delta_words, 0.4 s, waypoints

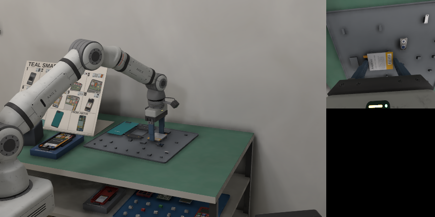R -32 714 1823, 0 100 0, -45 0 -89, 74. Base. Camera 1539, 0 31 95, 100 1 0

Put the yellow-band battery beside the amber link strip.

R up 3 close 5 B500500500
